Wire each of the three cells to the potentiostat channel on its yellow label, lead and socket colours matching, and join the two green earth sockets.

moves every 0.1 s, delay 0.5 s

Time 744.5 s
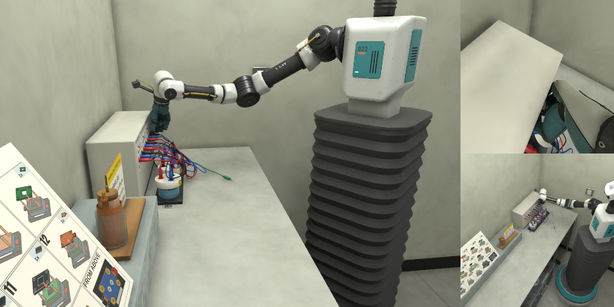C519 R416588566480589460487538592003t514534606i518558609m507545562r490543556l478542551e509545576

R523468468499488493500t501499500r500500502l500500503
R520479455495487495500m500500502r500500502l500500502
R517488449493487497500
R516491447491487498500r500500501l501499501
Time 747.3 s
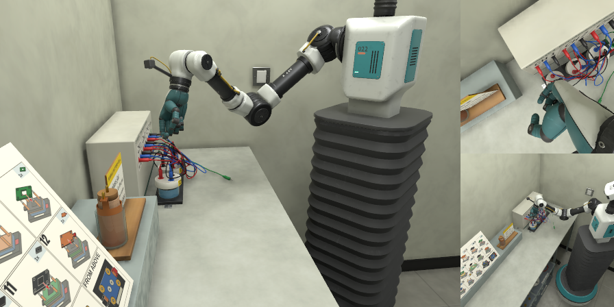C519 R450563483516563424449571548013t517527606i517567608m506543574r490541566l479539559e515556544

B474466479
B473466478
B474466479
B475467479
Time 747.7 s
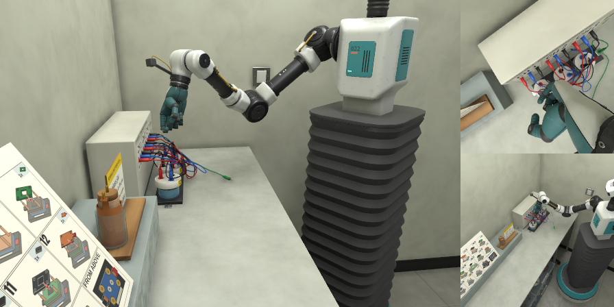C519 R446563503513563423451571550013t517527606i517567608m506543574r490541566l479539559e514556558

B477470481
B480474484
B484479487
B488484490
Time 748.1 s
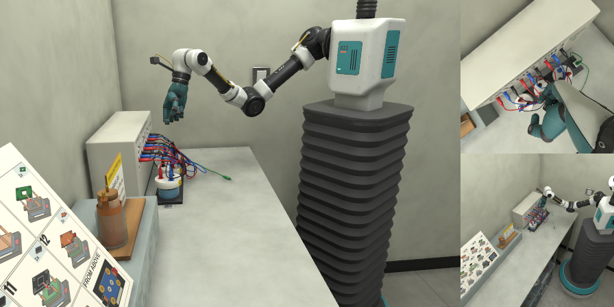C519 R442563530509563423454571553013t517527606i517567608m506543574r490541566l479539559e514556581

B492489493
hold
hold
hold
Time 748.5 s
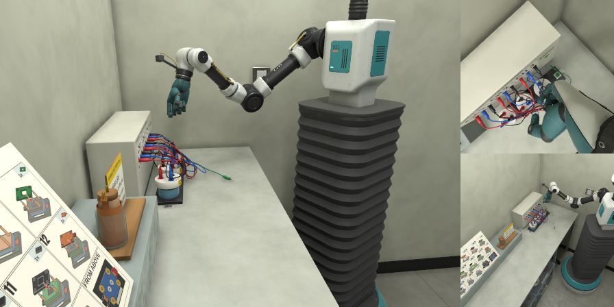C519 R440562555504563422457571555013t517527606i517567608m506543574r490541566l479539559e515556602

hold
hold
hold
hold
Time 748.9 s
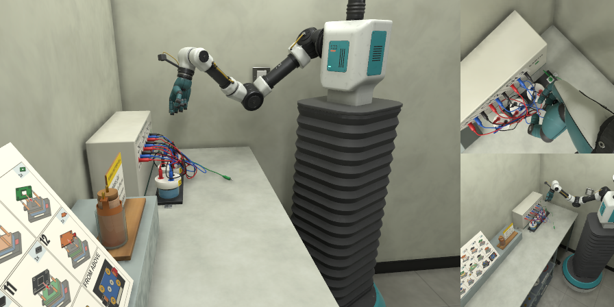C519 R440562563503563422458571556013t517527606i517567608m506543574r490541566l479539559e515556610

hold
hold
hold
hold
